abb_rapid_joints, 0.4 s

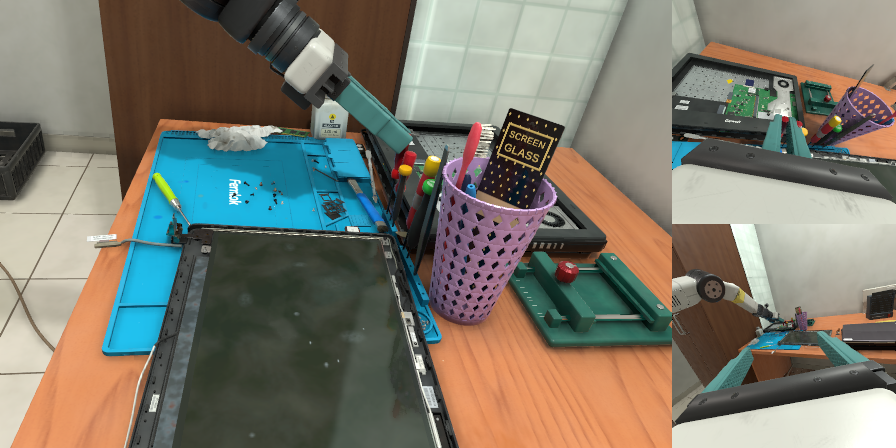R joints 18 40 1 123 87 77 14, 562 -24 256, 30 95 -7, 95 -30 1, 110. L joints 28 69 -36 56 113 20 -88, 766 740 112, 68 46 -56, 60 -79 8, 11. Camera 1041 243 343, -48 69 -54, 77 62 12
T_ROB_R: MoveAbsJ [18.3,40.4,0.7,123.2,86.6,77.2,13.5], vmax, fine, tool0;
T_ROB_R: g_MoveTo 110.0;
T_ROB_L: MoveAbsJ [27.9,68.9,-36.2,56.2,112.7,20.0,-88.4], vmax, fine, tool0;
T_ROB_L: g_MoveTo 10.9;

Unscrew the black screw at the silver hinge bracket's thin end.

T_ROB_L: MoveAbsJ [27.9,69.6,-36.2,56.1,114.3,20.1,-89.7], vmax, fine, tool0;
T_ROB_L: g_MoveTo 0.0;
